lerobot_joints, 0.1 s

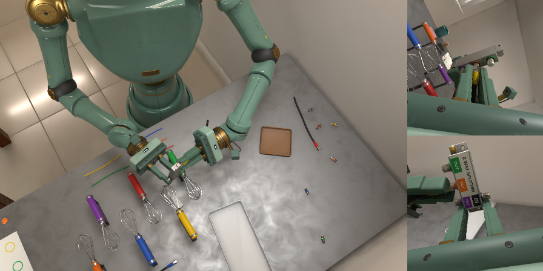R joints 18 14 -40 101 5 -16 12, 528 13 224, 79 61 -2, 60 -78 19, 25. L joints 25 31 -37 98 132 -32 -20, 506 51 255, 45 -89 7, -53 -21 83, 11. Torso joints 403. Base. Camera 896 43 1337, -40 7 -92, 19 98 0
{"right_j1.pos": 18.5, "right_j2.pos": 14.1, "right_j3.pos": -39.8, "right_j4.pos": 101.1, "right_j5.pos": 5.2, "right_j6.pos": -16.4, "right_j7.pos": 12.2, "right_grip.pos": 23, "left_j1.pos": 25.0, "left_j2.pos": 31.3, "left_j3.pos": -36.5, "left_j4.pos": 98.1, "left_j5.pos": 131.8, "left_j6.pos": -32.2, "left_j7.pos": -20.0, "left_grip.pos": 10, "t1.pos": 403.5, "forward.pos": 0.0, "left.pos": 0.0, "turn_left.pos": 0.0}

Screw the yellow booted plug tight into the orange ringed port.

{"right_j1.pos": 18.3, "right_j2.pos": 13.7, "right_j3.pos": -39.6, "right_j4.pos": 101.1, "right_j5.pos": 4.9, "right_j6.pos": -16.7, "right_j7.pos": 12.1, "right_grip.pos": 0, "left_j1.pos": 24.5, "left_j2.pos": 32.5, "left_j3.pos": -37.2, "left_j4.pos": 102.6, "left_j5.pos": 114.2, "left_j6.pos": -25.9, "left_j7.pos": -31.4, "left_grip.pos": 7, "t1.pos": 403.5, "forward.pos": 0.0, "left.pos": 0.0, "turn_left.pos": 0.0}
